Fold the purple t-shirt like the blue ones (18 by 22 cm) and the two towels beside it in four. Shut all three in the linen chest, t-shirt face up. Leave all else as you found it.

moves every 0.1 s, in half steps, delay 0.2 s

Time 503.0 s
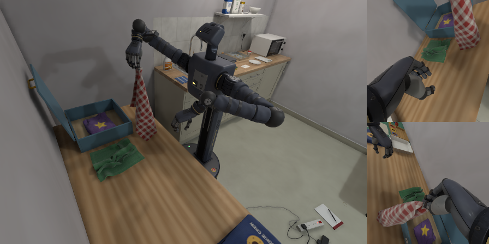C539 R445594490499600493489493401000t515542624i521550626m504545625r488547622l472549609e442575593 L512645424500600500600500499028t515474624i521432625m504432625r487431622l472429609e615608410

R505472488497502500500 L500486497502502499500
R503482492 L500490497
R502490496
hold
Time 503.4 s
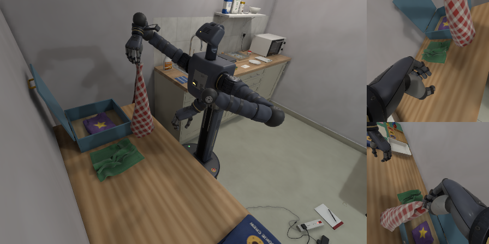C539 R447585486499600491488491401000t515542624i521550626m504545625r488547622l472549609e443570587 L513640423500600500600500497028t515474624i521432625m504432625r487431622l472429609e614607410

hold
hold
hold
hold
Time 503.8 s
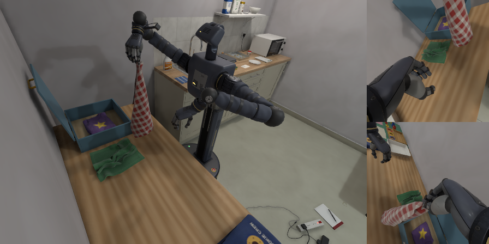C539 R447585486499600491488491401000t515542624i521550626m504545625r488547622l472549609e443570587 L513640423500600501600500497028t515474624i521432625m504432625r487431622l472429609e614607410

hold
hold
hold
hold
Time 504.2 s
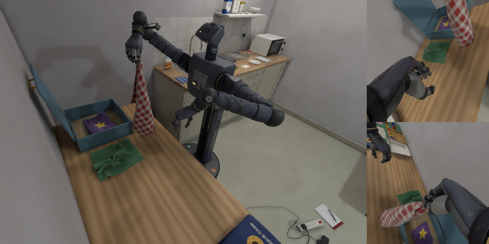C539 R447585486499600491488491401000t515542624i521550626m504545625r488547622l472549609e443570587 L512640423500600501600500497028t515474624i521432625m504432625r487431622l472429609e614607410

hold
hold
hold
hold
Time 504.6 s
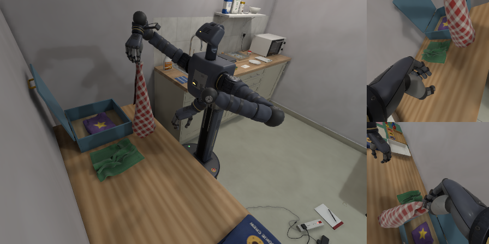C539 R447585486499600491488491401000t515542624i521550626m504545625r488547622l472549609e443570587 L513640423500600501600500497028t515474624i521432625m504432625r487431622l472429609e614607410

hold
hold
hold
hold
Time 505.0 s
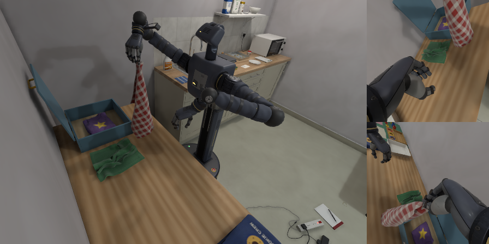C539 R447585486499600491488491401000t515542624i521550626m504545625r488547622l472549609e443570587 L513640423500600501600500497028t515474624i521432625m504432625r487431622l472429609e614607410

hold
hold
hold
hold
